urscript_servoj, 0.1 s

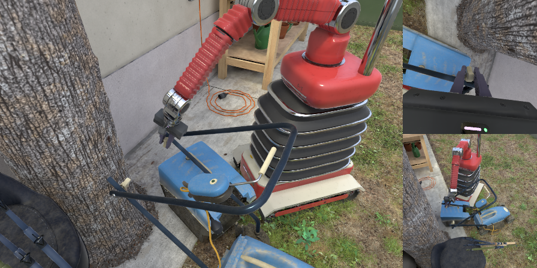R joints -12 71 66 -34 39 -6, 750 63 583, 21 -31 -93, 66 -66 37, 23. Camera 805 917 1348, -19 -74 -65, -96 26 -2
servoj([-0.2153, 1.2464, 1.1593, -0.5847, 0.6785, -0.1035])
rq_move(209)

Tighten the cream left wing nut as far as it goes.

servoj([-0.2764, 1.2753, 1.1661, -0.8534, 0.7429, 0.1791])
rq_move(232)
